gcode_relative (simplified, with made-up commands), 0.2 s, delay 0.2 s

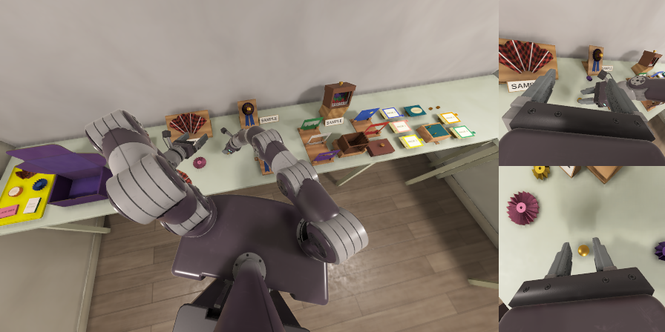R 500 233 49, 13 53 -84, 97 -23 1, 40. L 415 332 266, 91 -17 -37, -9 -97 23, 94. Camera 3 13 906, 43 7 -90, 16 -99 0

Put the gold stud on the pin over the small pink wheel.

T1 G91 G1 X-0.5 Y-0.1 Z-7.4
